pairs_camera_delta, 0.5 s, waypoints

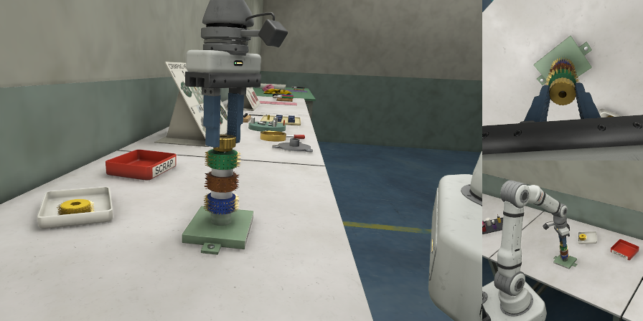R -26 -36 541, -4 97 25, -64 17 -75, 36. Camera 254, 4 -97 -25

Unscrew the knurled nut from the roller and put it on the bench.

position x=+0 y=+0 z=+0 rotation rx=+2.1 ry=-61.2 rz=-16.1 grip=-35
